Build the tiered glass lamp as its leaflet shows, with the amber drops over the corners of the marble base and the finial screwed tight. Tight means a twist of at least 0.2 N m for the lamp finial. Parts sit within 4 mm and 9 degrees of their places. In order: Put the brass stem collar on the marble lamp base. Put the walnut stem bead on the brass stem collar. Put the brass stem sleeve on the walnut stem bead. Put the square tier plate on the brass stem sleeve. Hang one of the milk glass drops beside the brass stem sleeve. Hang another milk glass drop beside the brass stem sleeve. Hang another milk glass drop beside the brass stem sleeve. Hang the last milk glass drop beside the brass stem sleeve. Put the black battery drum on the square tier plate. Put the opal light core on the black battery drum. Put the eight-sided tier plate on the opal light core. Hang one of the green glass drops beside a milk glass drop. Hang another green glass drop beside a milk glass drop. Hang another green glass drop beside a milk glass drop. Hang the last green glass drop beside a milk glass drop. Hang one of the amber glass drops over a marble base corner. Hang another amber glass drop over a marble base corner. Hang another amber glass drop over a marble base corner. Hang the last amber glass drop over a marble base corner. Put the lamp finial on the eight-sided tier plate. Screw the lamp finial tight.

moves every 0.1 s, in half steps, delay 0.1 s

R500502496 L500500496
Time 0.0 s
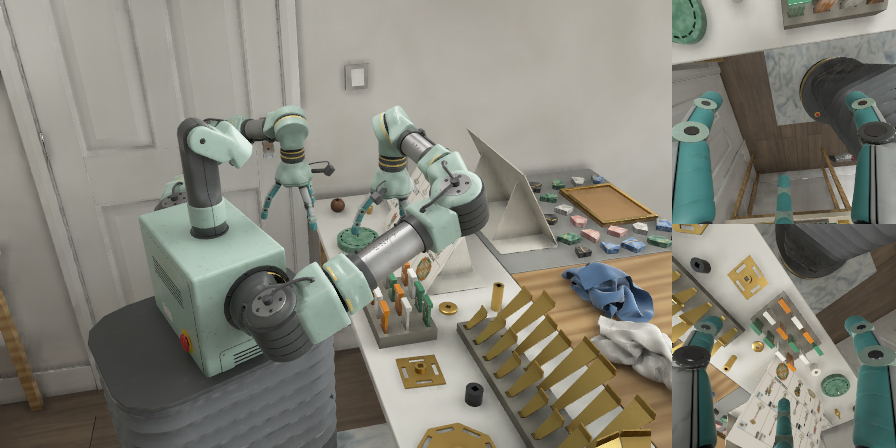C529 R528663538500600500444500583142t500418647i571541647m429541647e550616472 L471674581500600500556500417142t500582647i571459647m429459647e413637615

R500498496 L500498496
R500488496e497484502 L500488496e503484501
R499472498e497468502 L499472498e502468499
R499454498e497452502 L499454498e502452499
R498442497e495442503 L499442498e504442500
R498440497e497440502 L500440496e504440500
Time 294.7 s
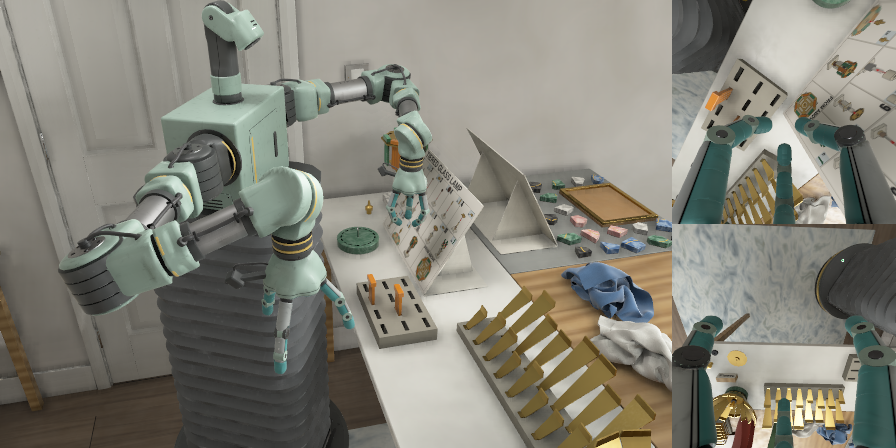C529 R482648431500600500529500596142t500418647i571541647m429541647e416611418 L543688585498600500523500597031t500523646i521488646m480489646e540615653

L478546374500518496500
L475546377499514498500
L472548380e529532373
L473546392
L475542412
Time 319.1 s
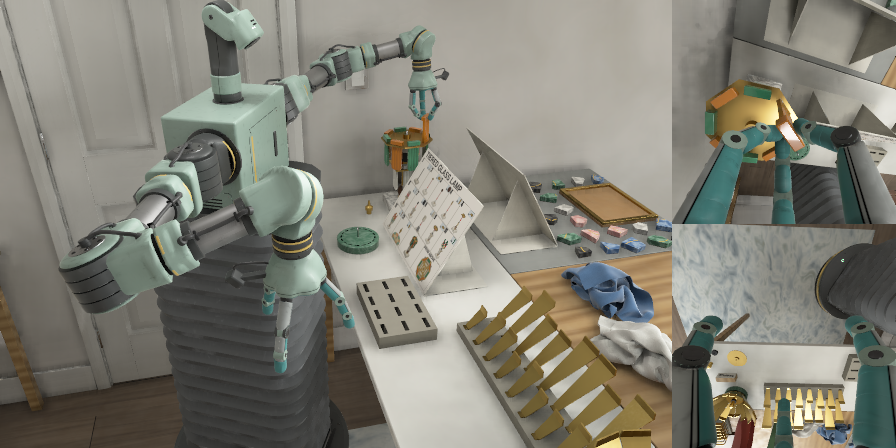C529 R482648431500600500529500596142t500418647i571541647m429541647e416611418 L569654708509599492583488446009t500520647i506494644m493494644e497610695

hold
hold
hold
L497516499
L497536499
L496556500
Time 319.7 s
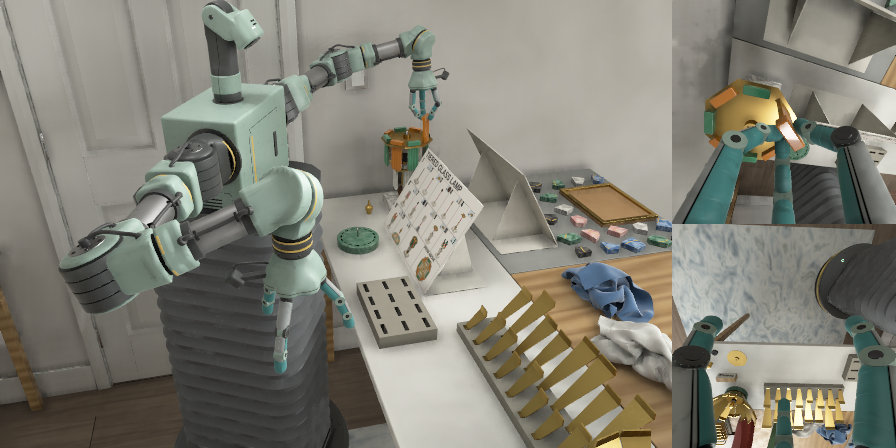C529 R482648431500600500529500596142t500418647i571541647m429541647e416611418 L569655707509599492583488446009t500520647i506494644m493494644e496611695

L497566499
L497570499
L497568499500500500500t500491497i495506497m504505497
L497554499t500497499i498502499m502502499
L497538499t500501500i501500500m499500500
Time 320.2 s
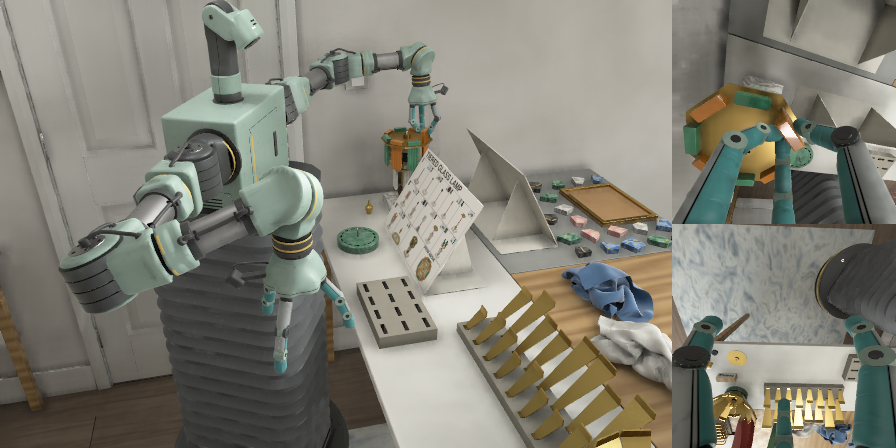C529 R482648431500600500529500596142t500418647i571541647m429541647e416611418 L569669708508599492583489446009t500520647i507494644m493494644e496613696

L497516499t500502500i502499500m498499500
L496500498t500503500i503498500m497498500
Lt500503499i504498500m496498500
Lt500504499i509496501m491496501
L497498499t500501500i510496502m491496502
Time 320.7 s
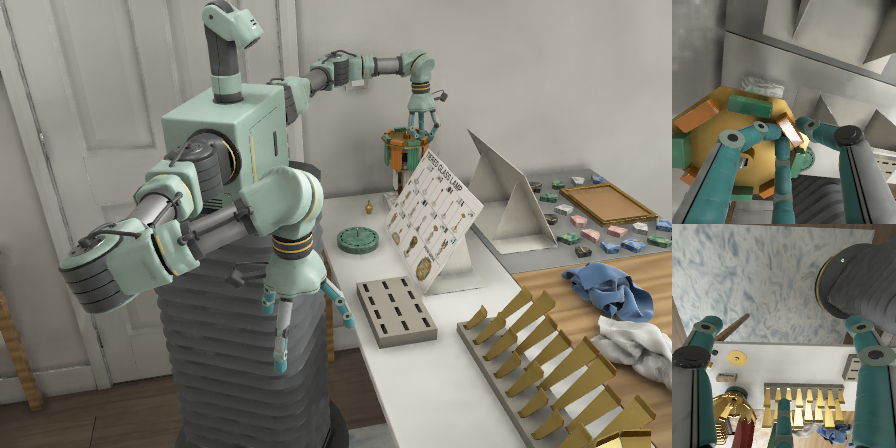C529 R482648431500600500529500596142t500418647i571541647m429541647e416611418 L569672707509599492583488446020t500525647i511491644m488491644e495613696

Lt500499500m492497502
Li505498501m495498502
L499496498t500502500i506497501m493497501
L498478497t500503500
L498460497500496500500
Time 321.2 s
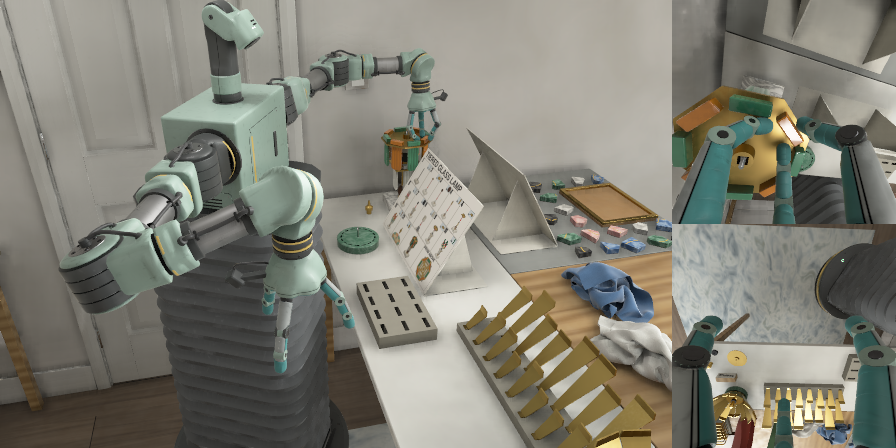C529 R482648431500600500529500596142t500418647i571541647m429541647e416611418 L569672708508599492583488446034t500526647i521487646m479487646e496613696

L500456496501484502500i502499500
L501466497502470503500
L503478493503458505500i501500500
L504482491503452505500
L506484487503452505500
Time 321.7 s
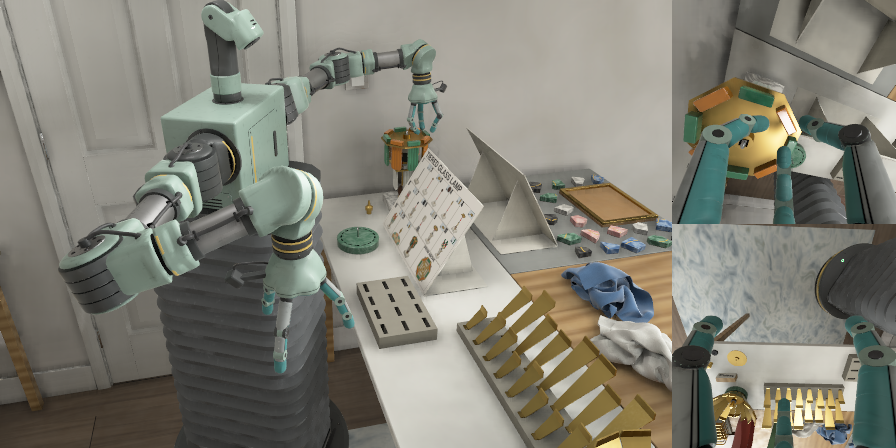C529 R482648431500600500529500596142t500418647i571541647m429541647e416611418 L570664707508600495593491465039t500528647i524486647m476486646e497612695

L505484485502452503500
L504486483501452506500
L503488482501450506500
L502488480501450506500
L502490480500452504500
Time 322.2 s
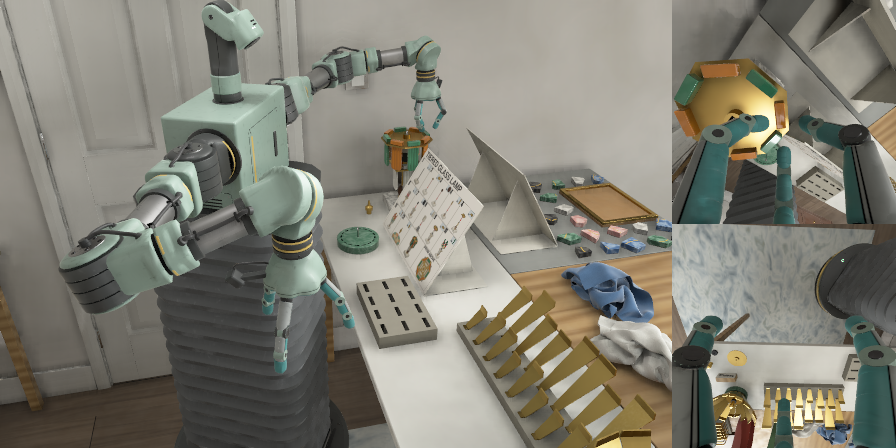C529 R482648431500600500529500596142t500418647i571541647m429541647e416611418 L571661704505600499600495501039t500528647i524486647m476486646e499611694

L501490478500452504500e514488492
L499492479499452506500e514486492
L499494479499452506500
L499494479499452506500
L500496477499452506500
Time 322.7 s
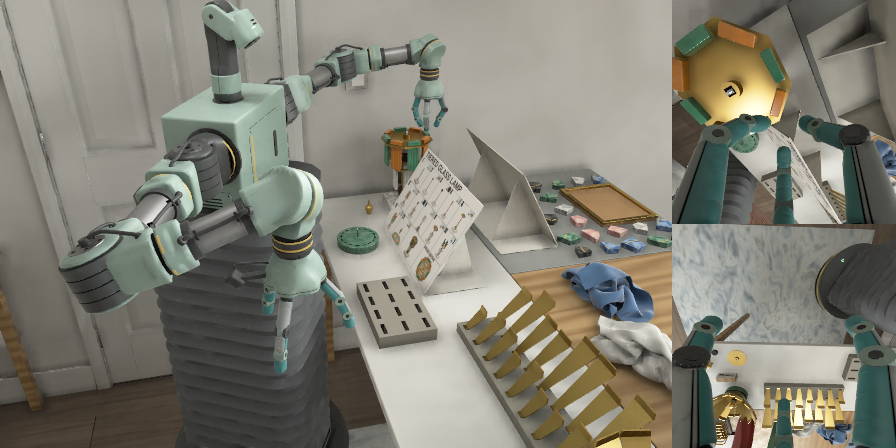C529 R482648431500600500529500596142t500418647i571541647m429541647e416611418 L572659700502600499595499532039t500528647i524486647m476486646e501609693

L499496475499452506500
L497496476498452504500
L495496477496452505500
L496496479496452505500
L496498479496450505500
